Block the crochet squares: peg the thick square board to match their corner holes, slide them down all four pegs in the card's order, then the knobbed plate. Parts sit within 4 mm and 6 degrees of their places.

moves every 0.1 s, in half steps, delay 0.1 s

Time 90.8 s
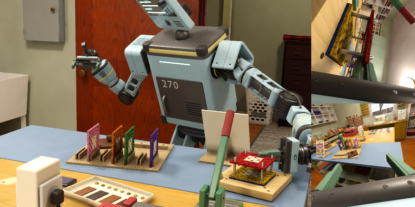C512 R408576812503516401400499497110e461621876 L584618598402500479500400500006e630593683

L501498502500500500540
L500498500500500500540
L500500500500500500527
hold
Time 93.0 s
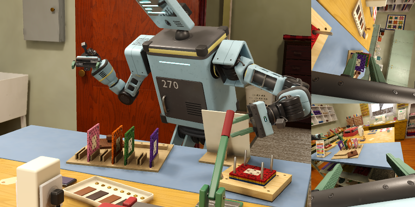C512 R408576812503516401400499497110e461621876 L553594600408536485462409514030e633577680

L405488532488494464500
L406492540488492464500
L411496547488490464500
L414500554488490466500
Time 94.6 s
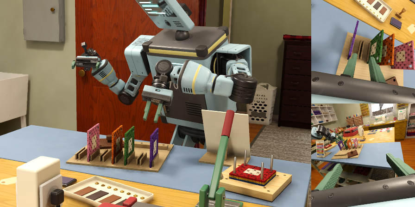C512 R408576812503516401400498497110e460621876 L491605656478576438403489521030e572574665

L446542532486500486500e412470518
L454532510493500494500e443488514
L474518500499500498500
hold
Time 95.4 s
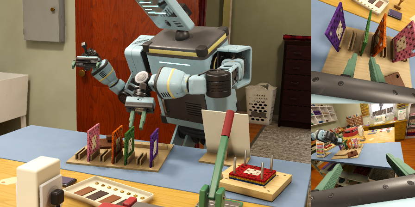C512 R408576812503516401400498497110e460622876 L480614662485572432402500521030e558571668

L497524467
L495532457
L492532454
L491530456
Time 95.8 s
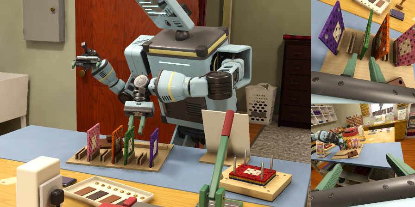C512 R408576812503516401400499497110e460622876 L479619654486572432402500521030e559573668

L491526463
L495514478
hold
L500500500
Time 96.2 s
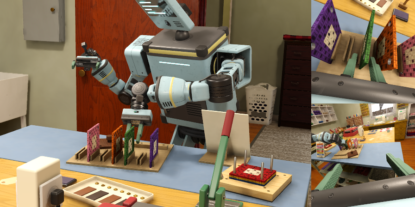C512 R408576812503516401400499497110e460622876 L477623648485572432402500521030e560575668

L498500501500500500470
hold
L500500500
hold
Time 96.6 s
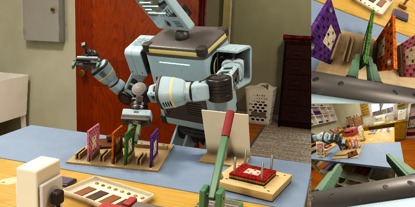C512 R408576812503516401400499497110e460622876 L477623648485572432402500521006e560575668

hold
hold
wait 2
L500476500
L500448500
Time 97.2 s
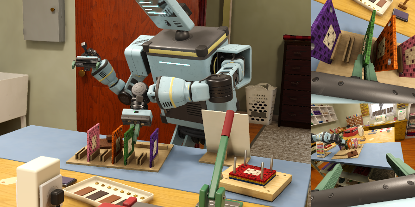C512 R408576812503516401400499497110e460622876 L477621648485572432402500521006e560574668

L500422500
L500408500e503448497
L500396500e499440498
L500392496501500502500
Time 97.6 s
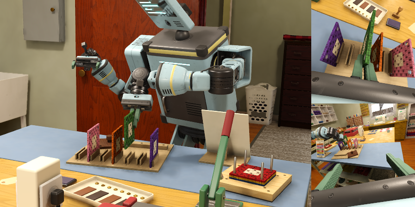C512 R408576812503516401400498497110e461621876 L477602648485572432402500521006e560564667

L513404480507500506500
L527416461512502514500
L544446439518502523500
L554470426520504529500
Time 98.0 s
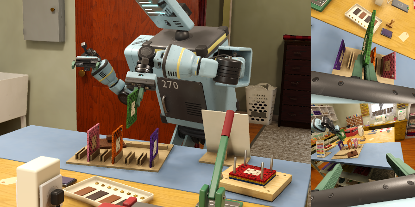C512 R408576812503516401400499497110e461621876 L482585641477575438403489522006e570557664

L564484423521506530500
L567484426522506532500
L571488430522506532500e607516504
L575490435520506533500
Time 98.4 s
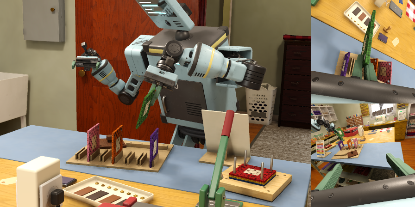C512 R408576812503516401400499497110e461621876 L497581624457577452410463522006e593562663

L581492439518506534500
L585496442518506534500
L587502448518506534500
L589506453517506532500
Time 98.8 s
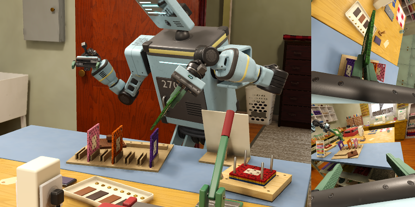C512 R408576812503516401400499497110e460621876 L514580612437569465423439520006e613566668

L591508459517506532500
L595512464516506535500
L596518470514506535500
L597522474514506535500
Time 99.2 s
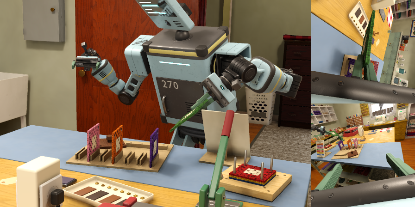C512 R408576812503516401400499497110e460621876 L535582604420555475441420514006e627570675

L598526480512506536500
L595532485512504536500
L593538491511502539500
L591544496511500539500
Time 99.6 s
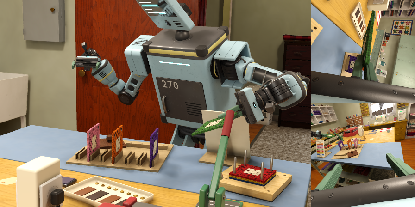C512 R408576812503516401400499497110e460621876 L556589600408533482465407508006e636574681

L587550502509498537500
L582554506507498538500
L579562505506496536500e502530510
L574566502504494531500
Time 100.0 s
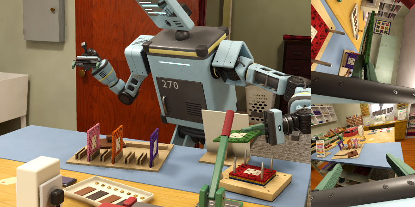C512 R408576812503516401400499497110e460621876 L574601600402509481491400501006e639579685

L561554495503496518500
L544540491501498508500
L521522494
hold
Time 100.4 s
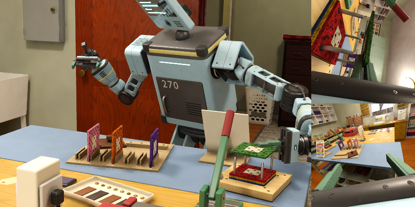C512 R408576812503516401400499497110e460621876 L584611599402500479500400500006e635586684

hold
hold
L499512498
L499526496
L497534497
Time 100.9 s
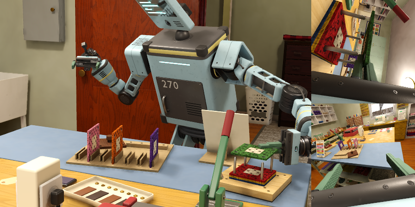C512 R408576812503516401400499497110e460621876 L584612598402500479500400500006e633588683

L499530498
L500518500
hold
hold
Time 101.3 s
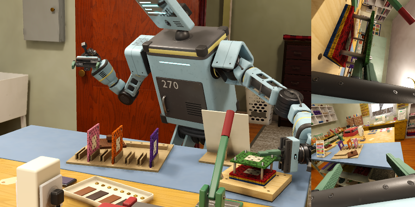C512 R408576812503516401400499497110e460621876 L584617598402500479500400500006e630591682

L500500500
L500500500500500500540
L500500500500500500540
L500500500500500500540
hold
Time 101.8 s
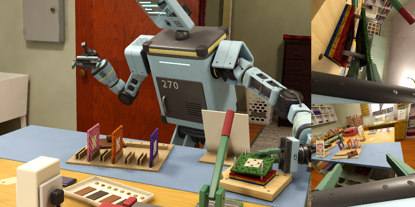C512 R408576812503516401400499497110e460621876 L584617598402500479500400500032e630591682

hold
hold
hold
hold
L515500520
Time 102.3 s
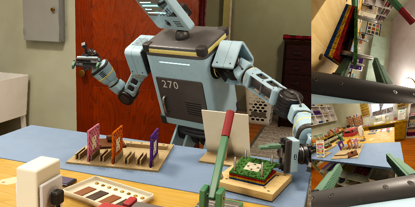C512 R408576812503516401400499497110e460621876 L584617598402500479500400500050e630591682

L530496537
L542476550
L534454551500502500480
L494440533497508493500
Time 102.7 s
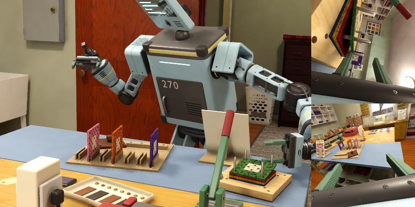C512 R408576812503516401400498497110e460621876 L591613607402500479500400500044e644581689

L449438508494514485500
L418446490492516480500
L407458483488516477500
L402466488488514475500
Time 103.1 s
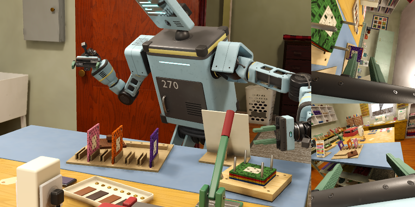C512 R408576812503516401400499497110e460621876 L576601607401513489486401507030e643576687

L399470495485512474500
L398474504484508472500
L399478511482504471500
L400480519479502470500
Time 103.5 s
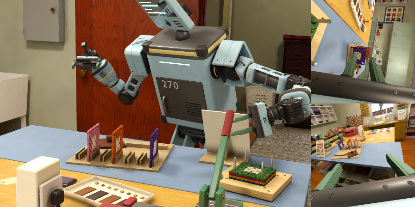C512 R408576812503516401400499497110e460621876 L554595608405532493467408520030e637576682

L402484524481498469500
L404486530481496469500
L405490536479494470500
L406494540479492470500
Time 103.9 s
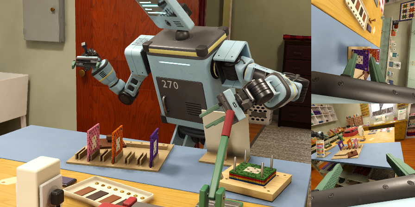C512 R408576812503516401400499497110e460621876 L533592615415550484447421532030e633575678

L409496543479490470500
L413500546479488470500
L415502547480486471500e436494465
L415504551480486471500
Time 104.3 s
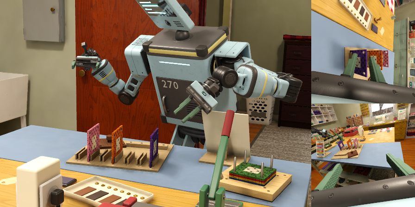C512 R408576812503516401400498497110e460621876 L514592625429564470429440538030e621574672

L416506553481486473500
L418510554483486474500
L419510556483486474500
L420512558483486474500
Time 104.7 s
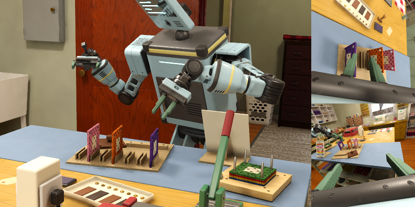C512 R408576812503516401400498497110e461621876 L496594637447571454416460536030e600575665

L421516560486486476500e374492488
L421520562487486477500e370490498
L421522562487488479500e370494509
L421526562487488479500e371498522
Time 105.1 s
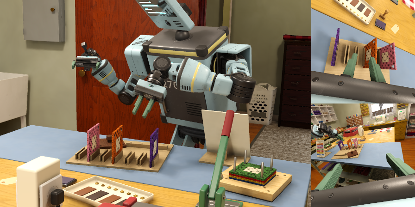C512 R408576812503516401400499497110e460621876 L479598650464573443407479531030e572573665

L423528561490488480500e373498534
L421530562491490482500e381486541
L421536562491492484500e385466546
L420538552492492486500e391466555
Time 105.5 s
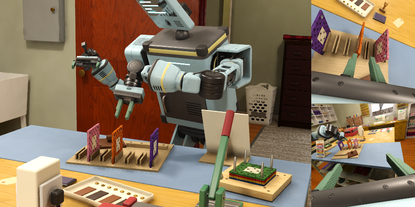C512 R408576812503516401400499497110e461621876 L462605664479573435403494524030e546570673

L419538539494494490500e401490564
L429534522497496493500
L448530506
L473518498
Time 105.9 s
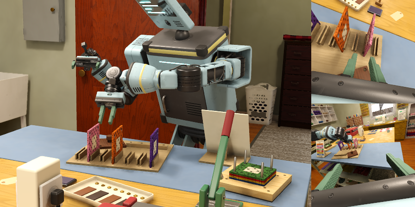C512 R408576812503516401400499497110e461621876 L447612669486572432402501520030e529570685

hold
hold
hold
L496516484
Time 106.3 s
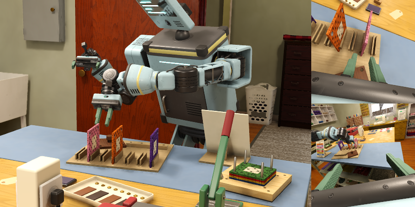C512 R408576812503516401400499497110e461621876 L446613669486572432402500521030e528570686

L493530466
L493536455
L491532452
L491530456
